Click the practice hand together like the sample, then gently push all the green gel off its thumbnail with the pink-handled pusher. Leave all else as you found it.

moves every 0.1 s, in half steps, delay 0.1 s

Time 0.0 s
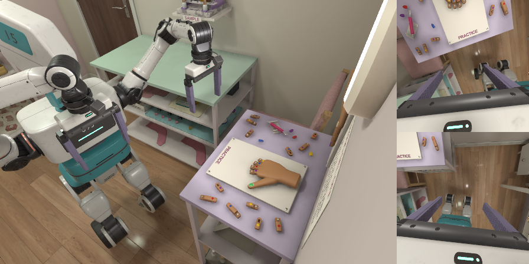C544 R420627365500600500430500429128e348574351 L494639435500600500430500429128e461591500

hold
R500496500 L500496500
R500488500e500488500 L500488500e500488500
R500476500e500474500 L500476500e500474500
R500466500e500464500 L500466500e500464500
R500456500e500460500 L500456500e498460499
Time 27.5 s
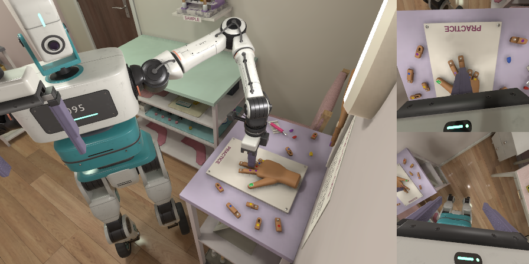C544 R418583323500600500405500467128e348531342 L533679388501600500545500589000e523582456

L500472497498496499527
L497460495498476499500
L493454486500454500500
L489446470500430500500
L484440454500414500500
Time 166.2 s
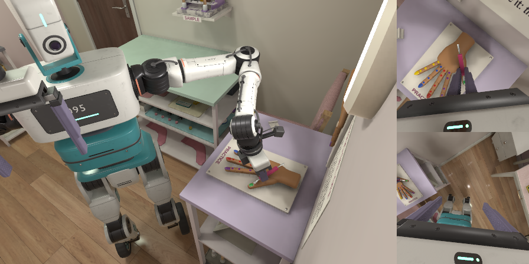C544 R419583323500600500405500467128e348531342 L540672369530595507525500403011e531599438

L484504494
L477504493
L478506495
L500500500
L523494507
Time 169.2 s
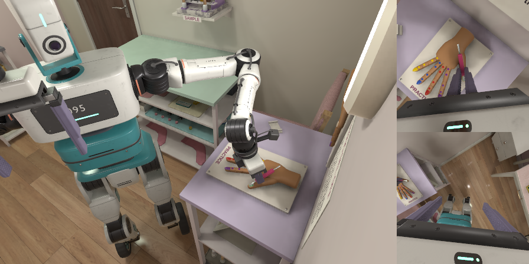C544 R419583323500600500405500467128e348531342 L537673368530595508525500403011e532600436

L515506505
L496506499
L483502496
L475504492
L478504495
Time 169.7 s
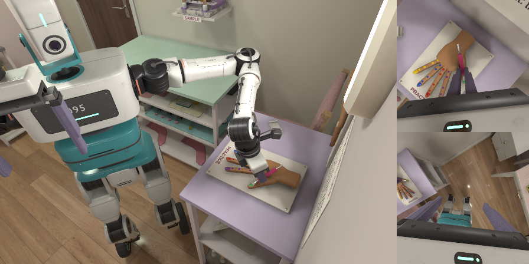C544 R419583323500600500405500467128e348531342 L538673368530595508525500403011e531600437

L500500500
L522494505
L523498507
L513506503
L497506500
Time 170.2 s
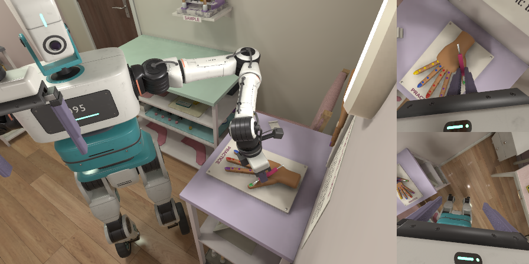C544 R419583323500600500406500467128e348531342 L540673369530595508525500403011e531600437

L483502496
L475504492
L478504495
L500498500
L522494505
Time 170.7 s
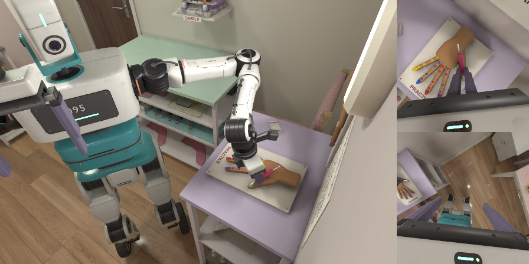C544 R419583323500600500405500467128e348531342 L536673368530595508525500403011e532601436

L523498507
L513506503
L497506500
L483502496
L477504493
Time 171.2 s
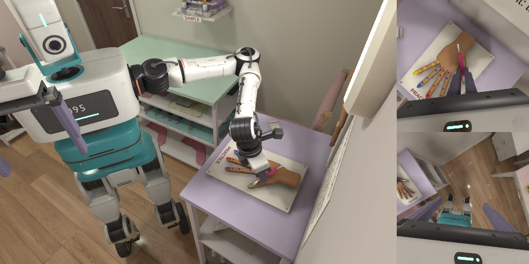C544 R419583323500600500405500467128e348531342 L539673369530595508525500403011e531600437

L478504495
L500498500
L522494505
L525498505
L513506503
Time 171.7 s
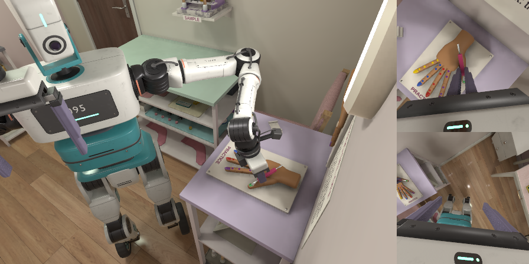C544 R419583323500600500406500467128e348531342 L539672369530595508525500403011e531600437

L496506499
L483502496
L477504493
L478504495
L494498500
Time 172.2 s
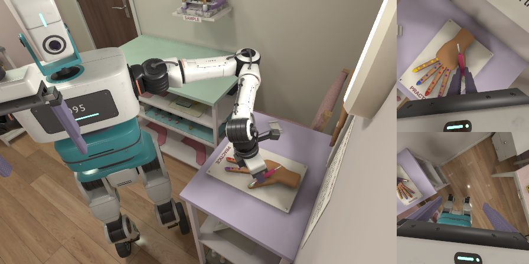C544 R419583323500600500405500467128e348531342 L537673368530595508525500403011e532600436

L515492505
L520492504
L517500504
L509506502
L504508501
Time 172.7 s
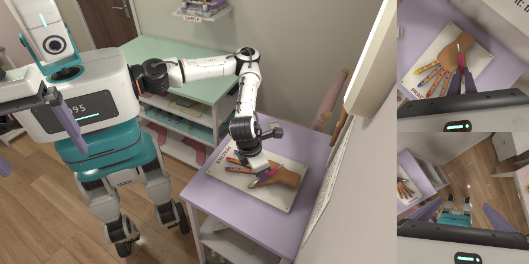C544 R419583323500600500406500467128e348531342 L540672369530595508525500403011e531600437

L500506500
hold
hold
L490502497501500498500
L481502494501500496500
L477504493
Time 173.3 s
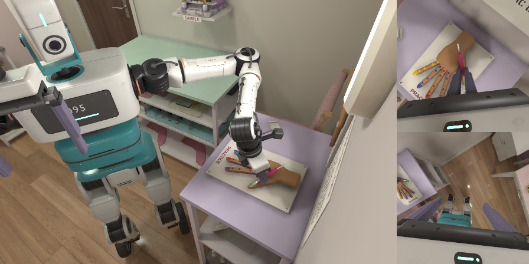C544 R419583323500600500406500467128e348531342 L540673369531595508525500403011e531600437

L481506497
L502500501
L520494507
L523500507
L513506503
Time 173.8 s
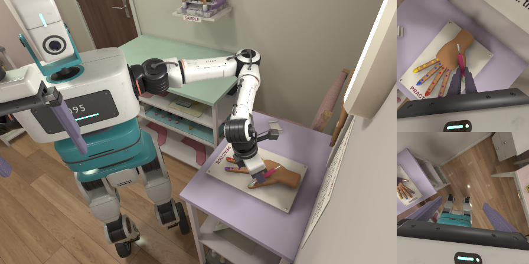C544 R419583323500600500406500467128e348531342 L539672369532594508525500403011e531600437

L496506499
L484504497
L477506493
L478506495
L497500500
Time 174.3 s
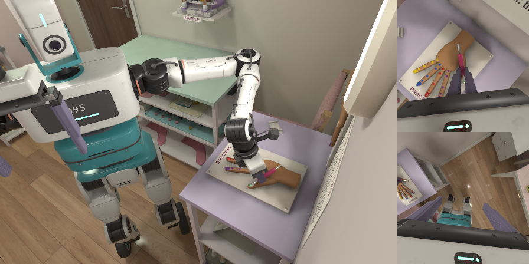C544 R419583323500600500406500467128e348531342 L537673368532594508525499403011e532601436

L519494506
L523500507
L513508503
L497506497
L485504495
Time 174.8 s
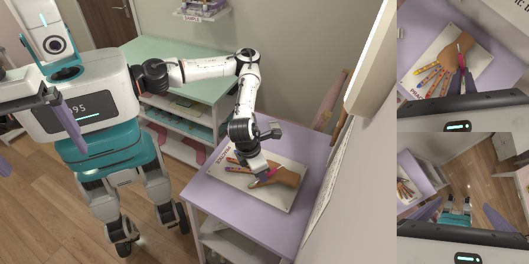C544 R419583323500600500406500467128e348531342 L540673369532594508525500403011e531600437

L477506493
L478506495
L497500500
L519494506
L523500507
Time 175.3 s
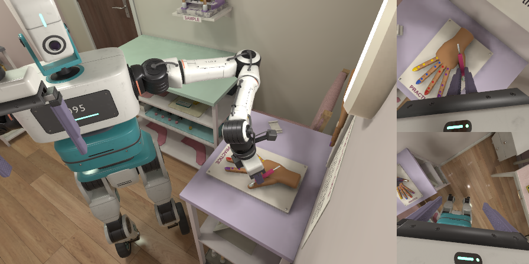C544 R419583323500600500405500467128e348531342 L537673368532594508525500403011e532601435

L513508503
L496506499
L483504496
L477506493
L478506495
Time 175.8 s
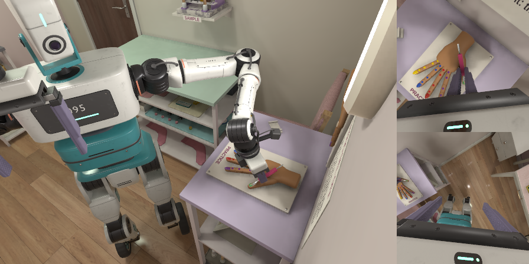C544 R419583323500600500406500467128e348531342 L538673368532594508525500403011e532601436

L500500500
L519494506
L522500505
L513508503
L497506500
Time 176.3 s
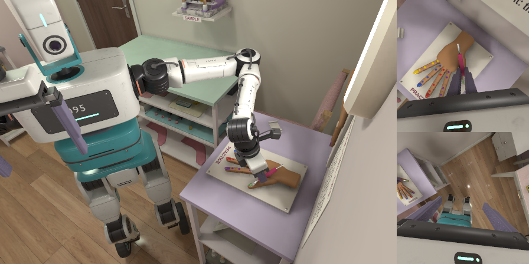C544 R419583323500600500405500467128e348531342 L539673369532594508525500403011e531601437

L484504497
L475506495
L478506495
L498500499
L519496506
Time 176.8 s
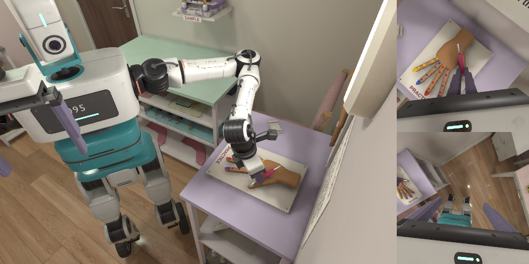C544 R419583323500600500405500467128e348531342 L536673368532594508525500403011e532601435

L523500507
L512506505
L496506499
L483504496
L475506495
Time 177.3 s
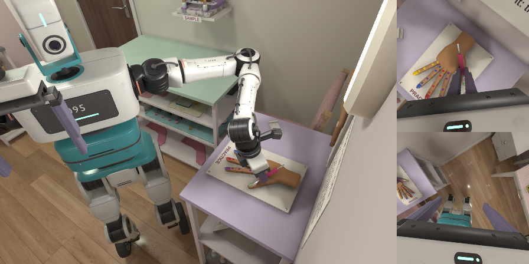C544 R419583323500600500405500467128e348531342 L540673369532594508525499403011e531601437

L478506495
L498500499
L519496506
L523500507
L513506503
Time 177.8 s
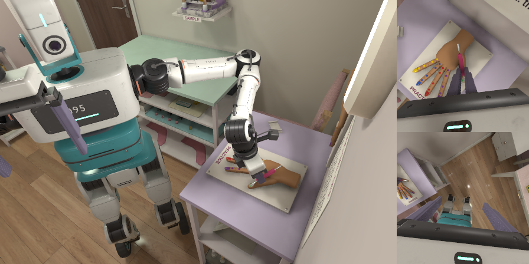C544 R419583323500600500405500467128e348531342 L538673368532594508525500403011e532601436

L496506499
L484504497
L477506493
L477506493
L493500499
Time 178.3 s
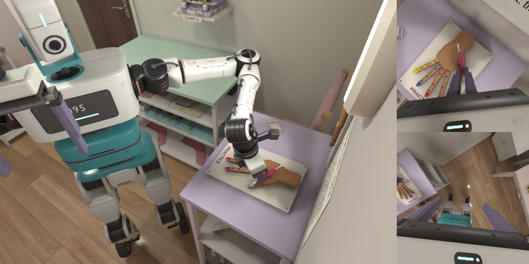C544 R419583323500600500406500467128e348531342 L538673368532594508525499403011e532601436

L515494505
L522494505
L517500504
L509506502
L503508500
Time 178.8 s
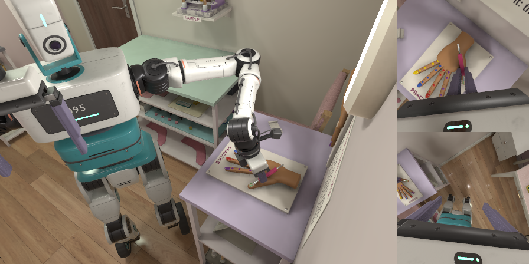C544 R419583323500600500405500467128e348531342 L540672369532594508525500403011e531601437

L500506500
hold
hold
L500494497
L501484496503500500500
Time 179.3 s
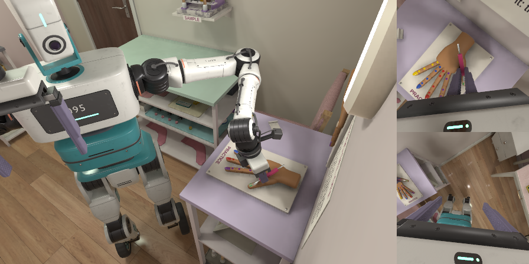C544 R419583323500600500406500467128e348531342 L540673369532594508525500403011e531600437

L501486493511500502500
L501494493523500504500
L501500493529500506500
L502502491529500506500
L501502493527500505500
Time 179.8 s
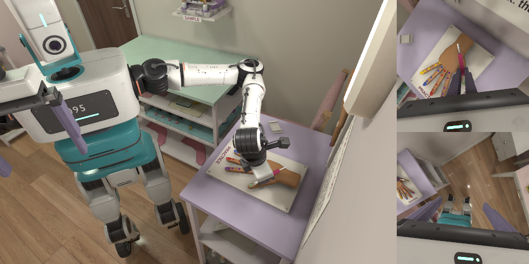C544 R419583323500600500405500467128e348531342 L540671367528593524525517405011e533605427

L501502493527500505500
L502502494522500505500e496508449
L501502496516500503500
L499506502
L498512506e500498500
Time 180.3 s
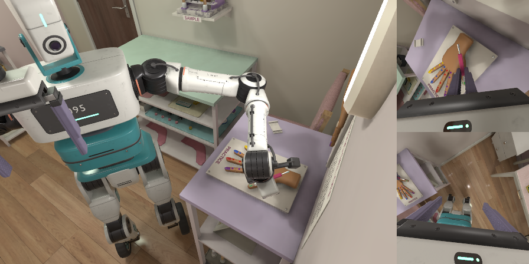C544 R419583323500600500405500467128e348531342 L541671365524587543523537410011e532609412

L499512507e502494504
L497510503
L490506499
L483504496
L478506495
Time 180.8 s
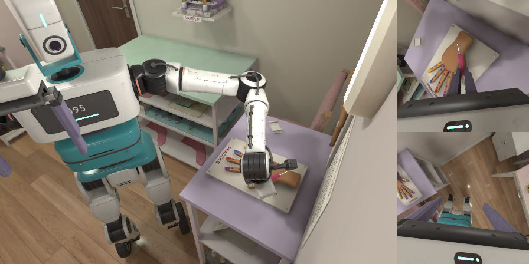C544 R419583323500600500405500467128e348531342 L539673366525587542524537410011e532609412

L483506498e499496492
L504500501e501488498
L523494504e502490504
L522500505e502492507
L512506505e500500506
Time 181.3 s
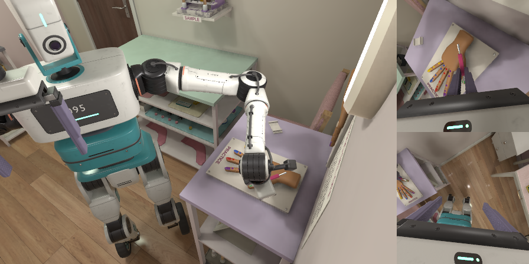C544 R419583323500600500406500467128e348531342 L540673366524587543524537410011e532608411

L496506502e500500500
L483504498e500500494
L477504496e498508490
L480506496e498508493
L500500500e500500497
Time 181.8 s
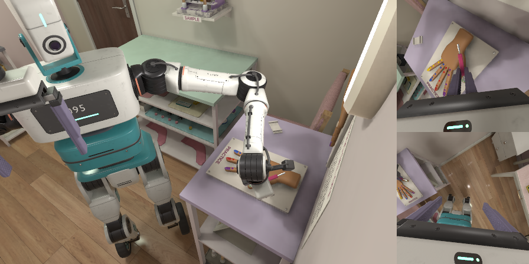C544 R419583323500600500405500467128e348531342 L537673365524587543523537410011e532608411

L520494504
L523498507
L512506505
L496508502
L484504497
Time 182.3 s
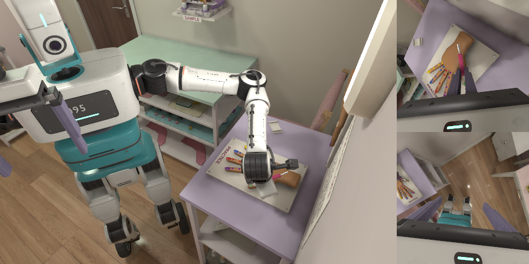C544 R419583323500600500406500467128e348531342 L540673366524587542524537410011e532607412

L475506495
L480506496
L500500500
L521494503
L522498505
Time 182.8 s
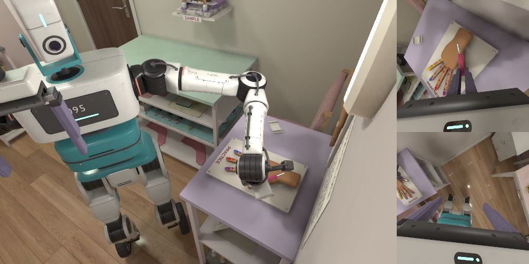C544 R419583323500600500406500467128e348531342 L538673366524587543523537410011e532608411

L510506506
L496506502
L484504497
L477506496
L480506496
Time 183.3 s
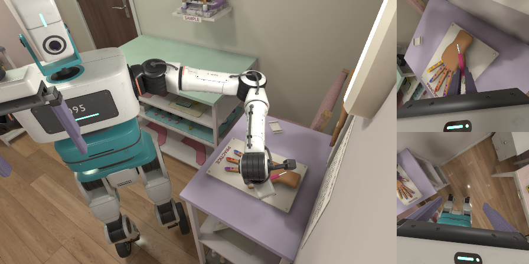C544 R419583323500600500405500467128e348531342 L539673366525587542524537410011e532608412

L498500499
L521494503
L522498505
L510506506
L496508502
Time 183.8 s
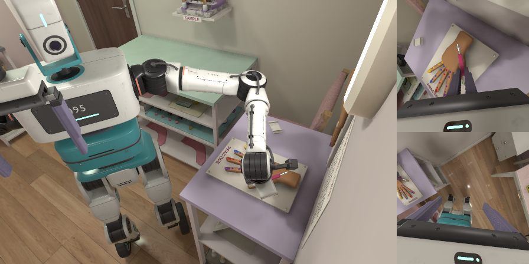C544 R419583323500600500406500467128e348531342 L540673366524587542524537410011e532608412

L484504497
L477506496
L480506496
L500500500
L521494503
